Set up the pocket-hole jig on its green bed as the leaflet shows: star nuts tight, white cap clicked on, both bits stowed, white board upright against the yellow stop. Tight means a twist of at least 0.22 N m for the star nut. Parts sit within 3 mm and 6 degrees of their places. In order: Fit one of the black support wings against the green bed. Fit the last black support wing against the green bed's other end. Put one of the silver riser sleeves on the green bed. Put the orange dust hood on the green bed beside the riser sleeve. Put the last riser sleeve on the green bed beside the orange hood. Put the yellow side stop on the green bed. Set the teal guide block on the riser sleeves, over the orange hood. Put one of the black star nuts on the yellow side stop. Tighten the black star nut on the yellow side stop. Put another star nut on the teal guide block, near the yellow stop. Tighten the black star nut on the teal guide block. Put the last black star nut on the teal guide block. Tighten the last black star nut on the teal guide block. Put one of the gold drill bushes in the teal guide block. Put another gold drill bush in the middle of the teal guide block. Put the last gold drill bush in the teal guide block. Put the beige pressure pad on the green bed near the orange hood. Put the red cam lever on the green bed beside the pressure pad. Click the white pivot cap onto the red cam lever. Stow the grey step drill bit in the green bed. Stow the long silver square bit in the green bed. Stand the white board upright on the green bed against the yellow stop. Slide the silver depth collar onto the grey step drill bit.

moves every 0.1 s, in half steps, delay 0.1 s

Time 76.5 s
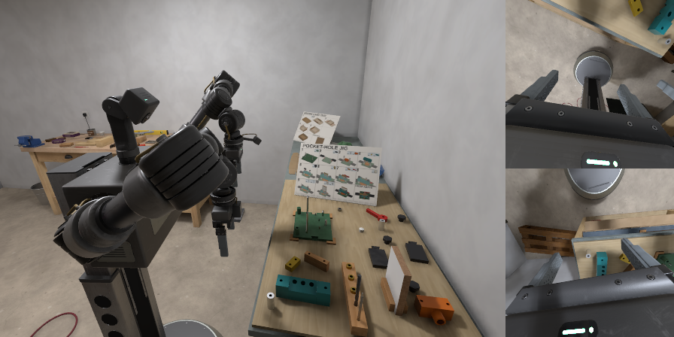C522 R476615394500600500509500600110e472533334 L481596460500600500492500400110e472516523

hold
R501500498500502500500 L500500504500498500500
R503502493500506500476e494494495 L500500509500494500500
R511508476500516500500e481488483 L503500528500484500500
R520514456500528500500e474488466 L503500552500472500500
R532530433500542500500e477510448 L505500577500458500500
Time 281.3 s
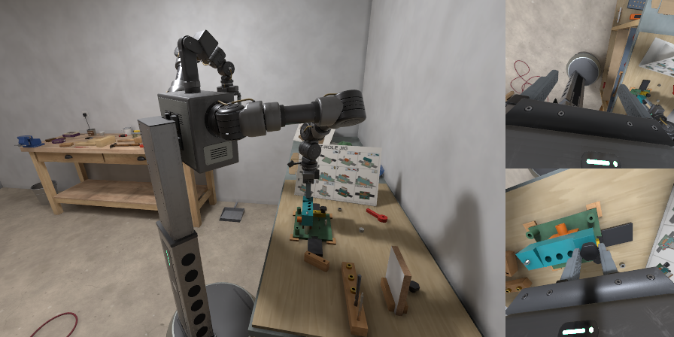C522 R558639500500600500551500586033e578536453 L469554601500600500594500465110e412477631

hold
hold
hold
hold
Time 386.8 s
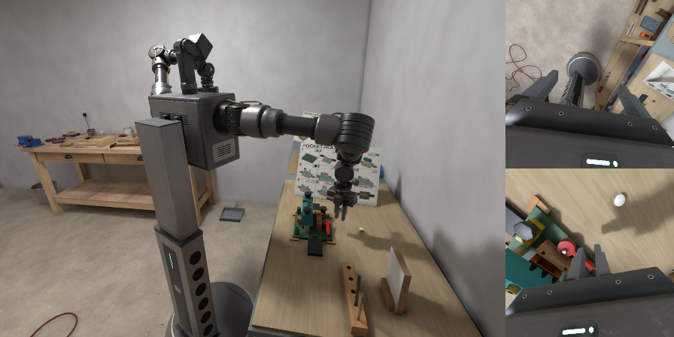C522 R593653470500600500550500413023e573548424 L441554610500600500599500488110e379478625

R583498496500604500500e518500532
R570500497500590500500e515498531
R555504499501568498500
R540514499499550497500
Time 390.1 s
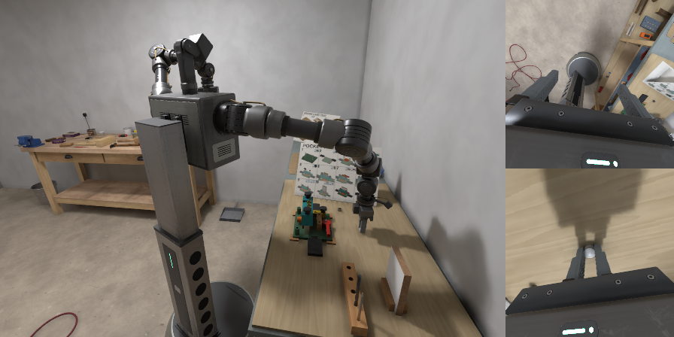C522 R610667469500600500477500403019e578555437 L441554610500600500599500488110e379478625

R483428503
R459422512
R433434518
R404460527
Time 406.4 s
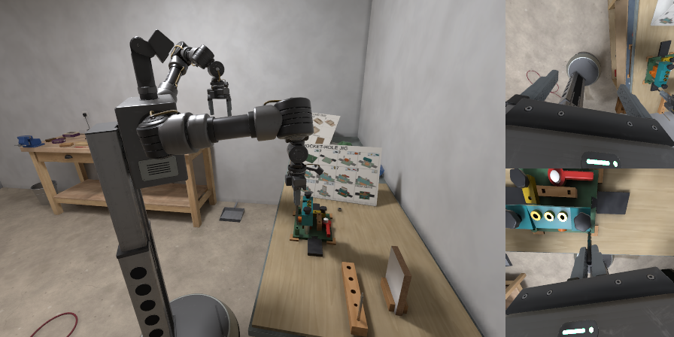C522 R539630466500600499503499400009e526534413 L459554567500600500580500440110e413478611

hold
hold
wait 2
R500502500
R503506499
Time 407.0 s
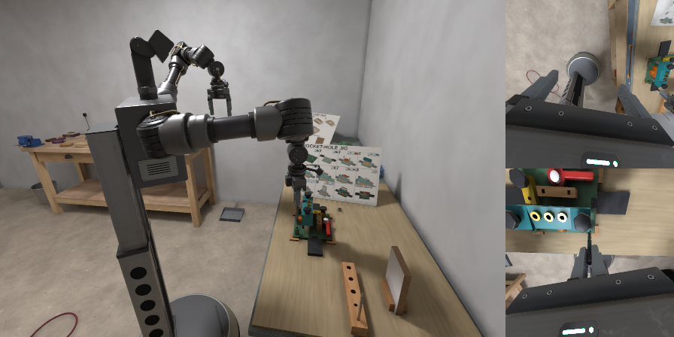C522 R539630466501600499503499400009e526534413 L459554567500600500580500440110e413478611

R504510500501500498500
R502512501
R500512500
R500510500
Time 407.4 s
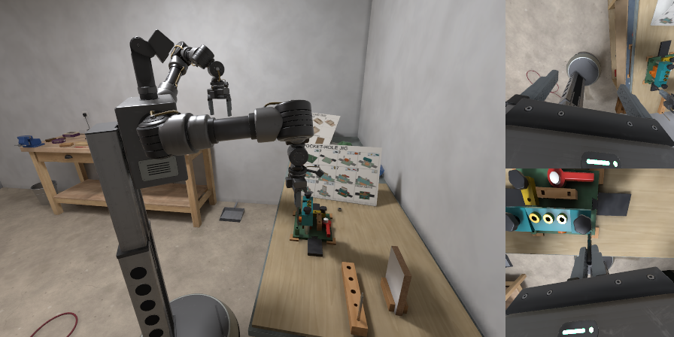C522 R540632466501600500503499400009e526535413 L459554567500600500580500440110e413478611

R500508500
R500508500
R500510500
R500510500
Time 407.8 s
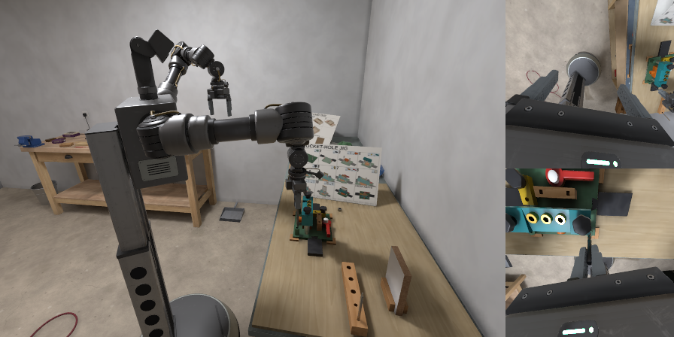C522 R540634466501600500503499400009e526537413 L459554567500600500580500440110e413478611

R500510500
R500510500
R500512500
R500512500
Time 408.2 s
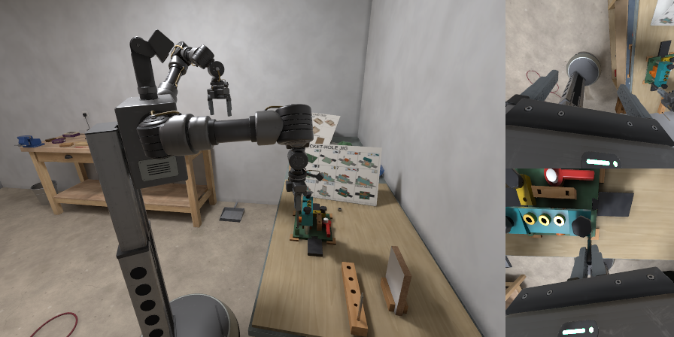C522 R540636466501600500503500400009e527538414 L459554567500600500580500440110e413478611

R500510500
R500500500 B500500500
hold
hold
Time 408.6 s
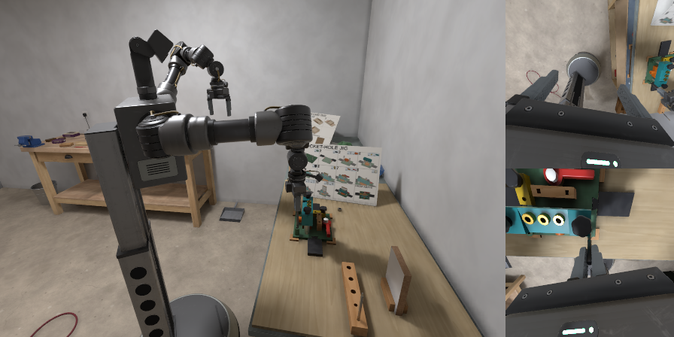C522 R540636466501600500503499400009e527538414 L459554567500600500580500440110e413478611

hold
hold
hold
hold
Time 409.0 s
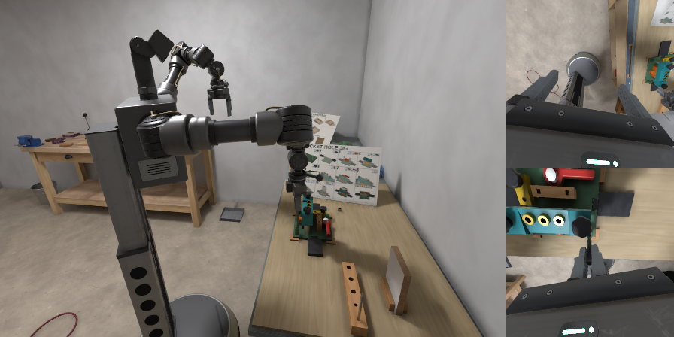C522 R540636466501600500503500400009e527538414 L459554567500600500580500440110e413478611

R499500497
hold
R501502498
R503502499
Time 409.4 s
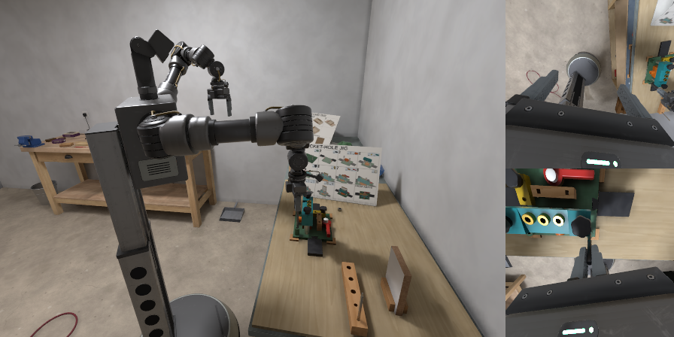C522 R540636465501600500503500400009e527538413 L459554567500600500580500440110e413478611

R504502502
R503502503
hold
R500502504
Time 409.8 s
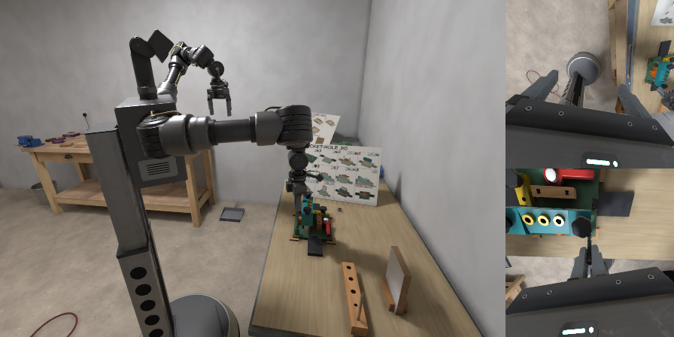C522 R540636466501600499503499400009e527538414 L459554567500600500580500440110e413478611

R498502504
R497502501
R496502498
R499502497
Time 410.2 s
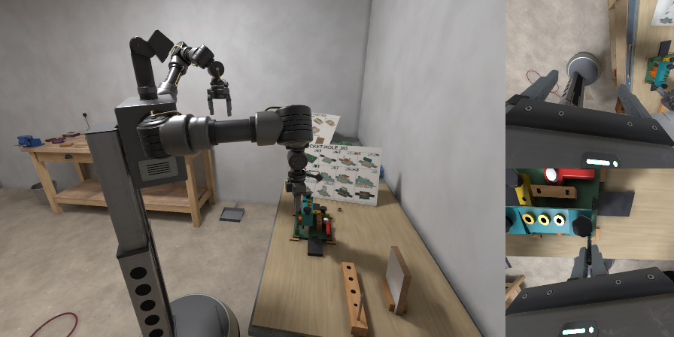C522 R539636466501600500503500400009e527538414 L459554567500600500580500440110e413478611

R502502496
R503502497
R503506499
R502508501
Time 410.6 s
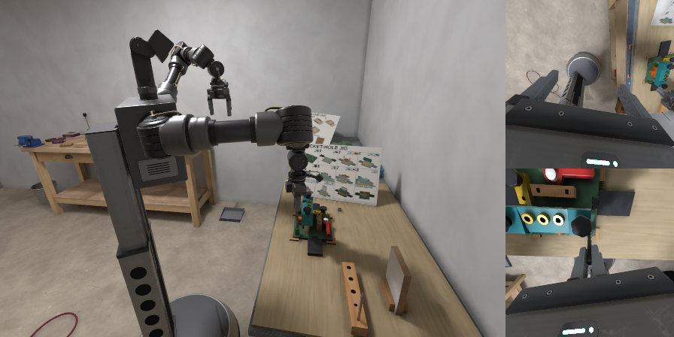C522 R540636466501600500503500400009e527539413 L459554567500600500580500440110e413478611

hold
hold
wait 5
R504506500
hold
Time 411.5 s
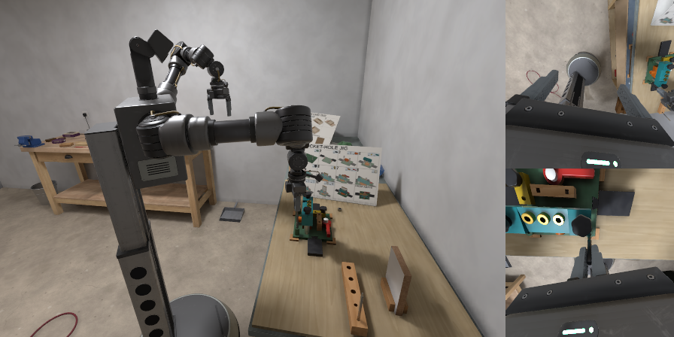C522 R539636466501600499503499400009e527539414 L459554567500600500580500440110e413478611

R501506498
hold
hold
R500506500
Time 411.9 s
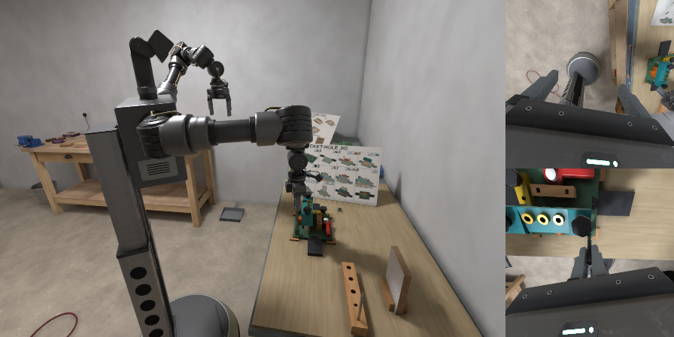C522 R539636466501600500503500400009e527539413 L459554567500600500580500440110e413478611

hold
R499506502
R500506504
R503506503
hold
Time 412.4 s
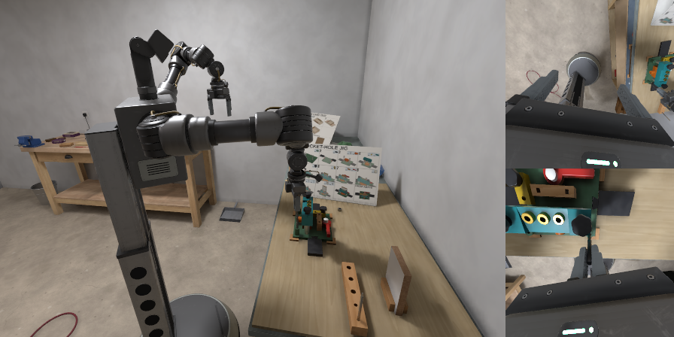C522 R539636466501600499503499400009e527539414 L459554567500600500580500440110e413478611

R504506502
R506506501
hold
R505506498
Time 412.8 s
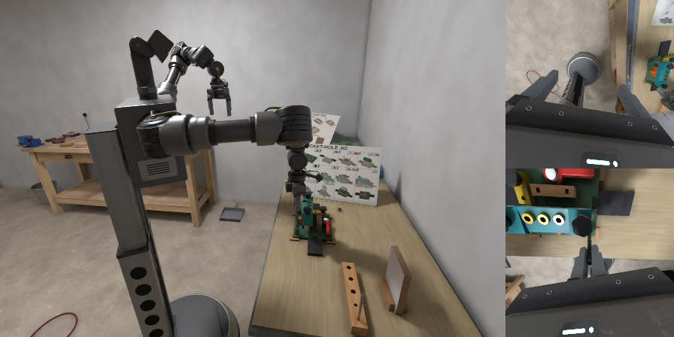C522 R540636466500600499503499400009e527539414 L459554567500600500580500440110e413478611

R506506496
hold
R504506495
R500506496
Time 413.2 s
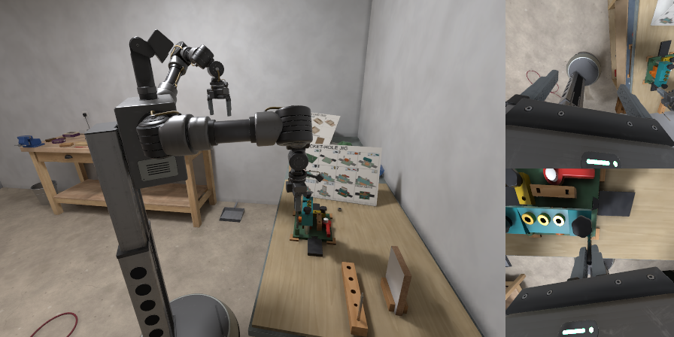C522 R540636466500600500503500400009e527539414 L459554567500600500580500440110e413478611

hold
R500506496
R498506495
R496506494
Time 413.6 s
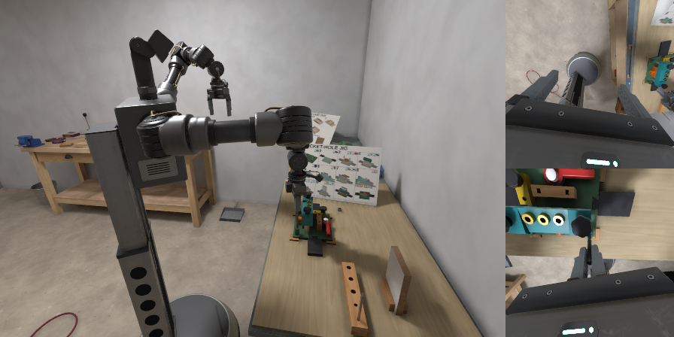C522 R540636466501600500503500400009e527539413 L459554567500600500580500440110e413478611

R495506498
R501504498
hold
R503504497501500498500
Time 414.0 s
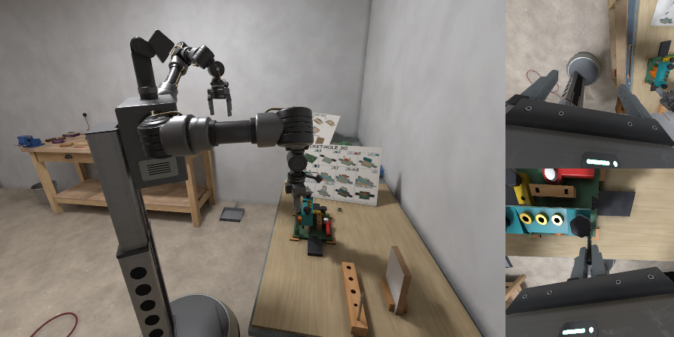C522 R539637465501600500503500400009e527539413 L460554567500600500580500440110e413478611

R501506498503500497500
R503508499
R502508501503500499500
R501508503503500499500
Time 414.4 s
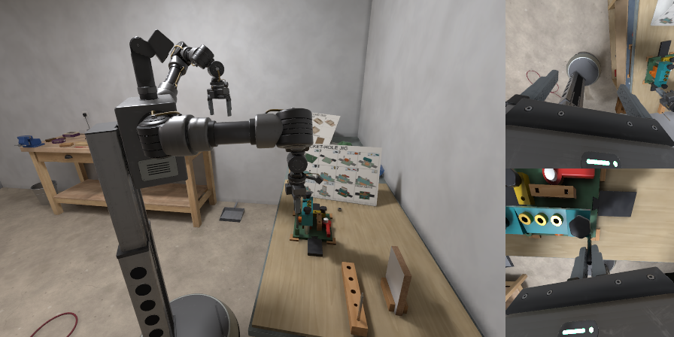C522 R540638465501600502503502400009e526540412 L459554567500600500580500440110e413478611

R501508503
R501506503503500499500
R501506503
R499508502
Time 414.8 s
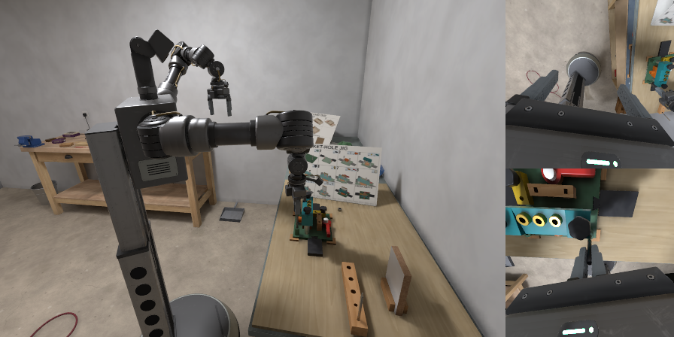C522 R540640465502600503503503400009e526541411 L459554567500600500580500440110e413478611

R499508502
R501508503
R501508503500500500500
R500508500
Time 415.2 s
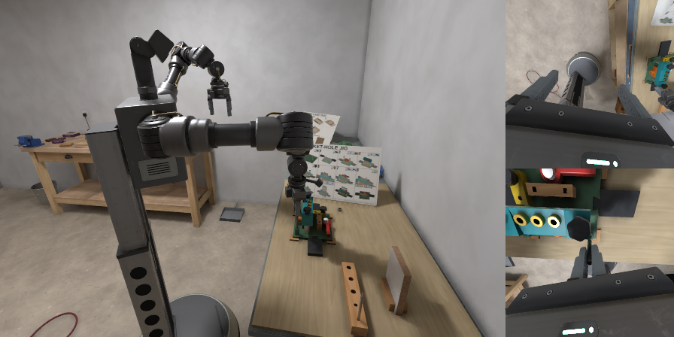C522 R540641465502600503503503400009e526542412 L459554567500600500580500440110e413478611

R500510500498500499500
R501512498
R501510498
R502510496500500500500
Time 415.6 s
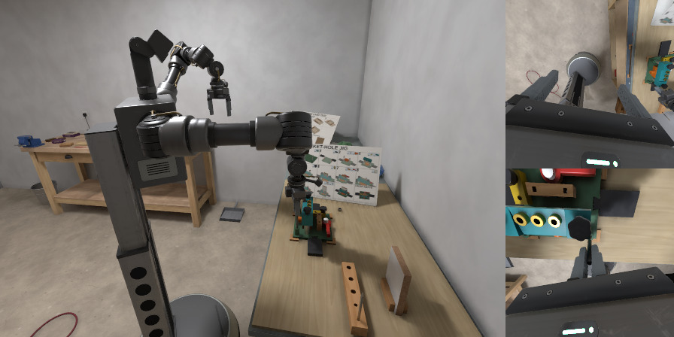C522 R539641466502600502503502400009e527542412 L459554567500600500580500440110e413478611

R501508498498500499500
hold
R502500501500500500500
hold
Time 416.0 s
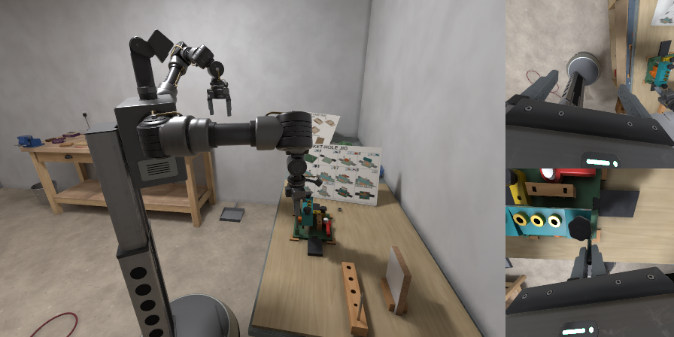C522 R539641466502600501504501400009e527542413 L459554567500600500580500440110e413478611

hold
hold
hold
R500502500501500498515
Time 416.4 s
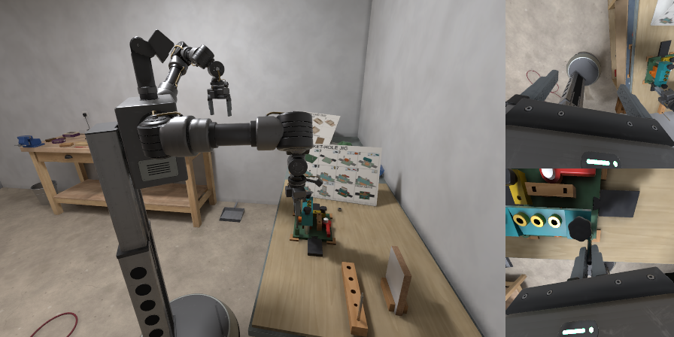C522 R540641466502600501503501400009e527542413 L459554567500600500580500440110e413478611

hold
hold
R501500498
hold
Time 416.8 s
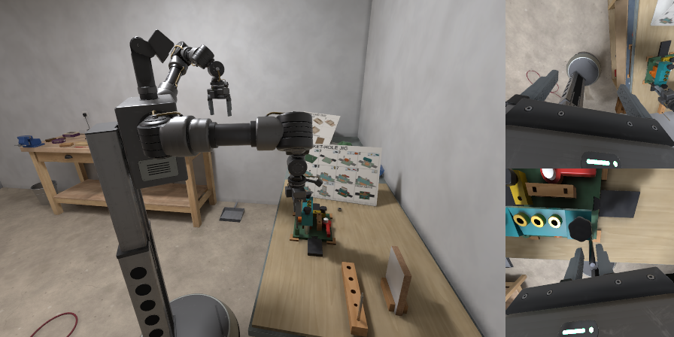C522 R540641466502600502504502400024e527542412 L460554567500600500580500440110e413478611

R500490500
R498480499
R500452500
R499428497
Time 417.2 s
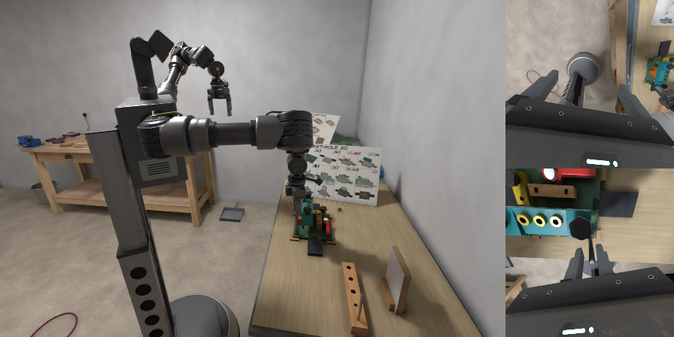C522 R540638465502600502504502400024e526540412 L459554567500600500580500440110e413478611

R501422492
R503438479499502502500
R511464448499504502500
R520486417499506502500
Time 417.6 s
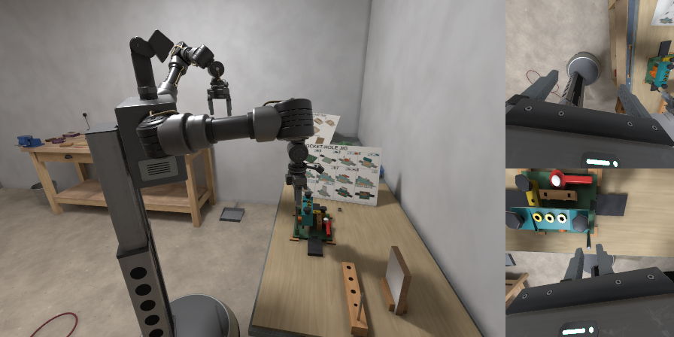C522 R541625460502600502502502400024e525532406 L459554568500600500580500440110e413478611

R528498381499508502500e477492402
R531502360499510502513e468494391
R534500344500512500500e459496382
R534500344500512500500e455500392
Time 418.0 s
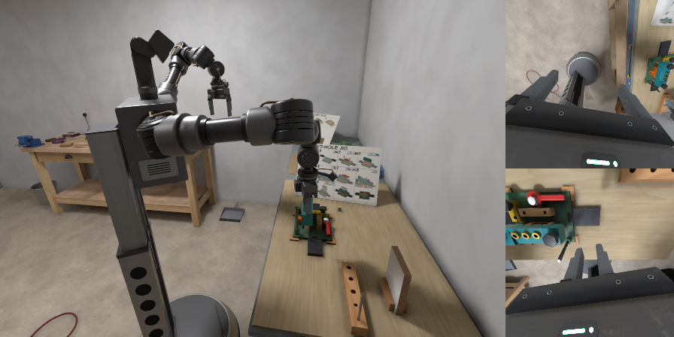C522 R547625433501600502495502400036e520531387 L460554567500600500580500440110e413478611

R535500347500512500500
R534500348499512502500
R534502348497512501500
R535500345498512499500
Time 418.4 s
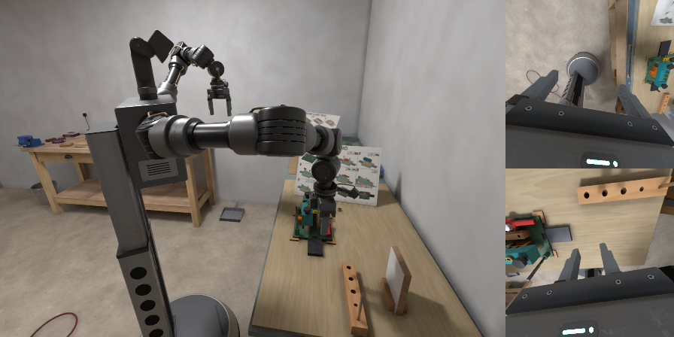C522 R554625405501600501488501401037e511532369 L459554567500600500580500440110e413479611

R535500347498512499500
R533500350500512500500e473504463
R531500365497510501500e483498479
R528500381498508499500
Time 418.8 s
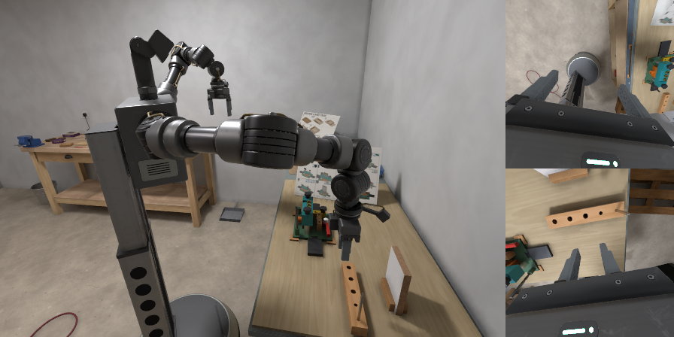C522 R560625377500600501480501402037e505533361 L459554567500600500580500440110e413478611

R522502409498506499500
R516506430498506499500
R512522455
R505538474e506530505
